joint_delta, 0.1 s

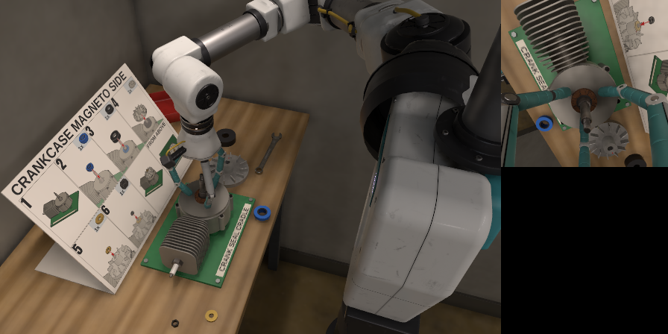R joints 71 61 -84 122 -108 86 -69, 383 -213 99, 4 -4 -100, 65 -76 6, 47, tips 0 -30 199, 26 15 199, -25 15 200. Torso joints 433. Base. Camera 81 346 815, 23 -67 -71, -94 -33 0

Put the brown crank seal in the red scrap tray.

R500500500500500500500492t500505500i496498500m505497500 B500500500
